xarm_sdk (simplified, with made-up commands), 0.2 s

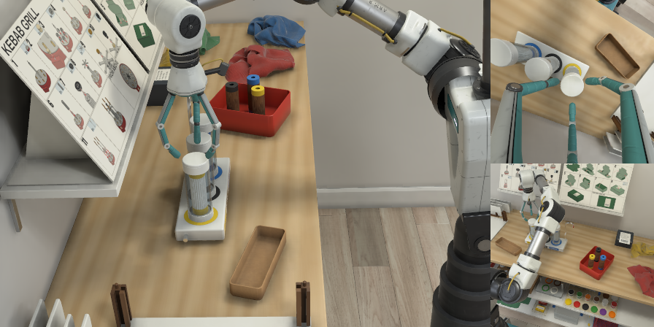R 630 1 215, 0 0 -100, 5 100 0, 63, tips 0 -38 200, 33 19 199, -33 19 199. Base. Camera 401 1331 1042, 8 -84 -54, -100 -6 -5
arm.set_servo_cartesian([630.5, 0.8, 215.1, 180.0, -0.2, 177.1])
arm.set_gripper_position(305)
arm.move_thumb(0.0, -37.5, 199.6)
arm.move_index(32.9, 18.7, 199.2)
arm.move_middle(-32.7, 19.2, 199.2)
base.move(0.0, 0.0, 0.0)

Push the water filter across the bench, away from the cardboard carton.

arm.set_servo_cartesian([630.9, 0.8, 214.7, 180.0, -0.1, 177.1])
arm.set_gripper_position(304)
arm.move_thumb(0.0, -37.5, 199.7)
arm.move_index(33.3, 18.6, 199.7)
arm.move_middle(-32.1, 19.7, 199.9)
base.move(-18.3, 0.0, 0.0)
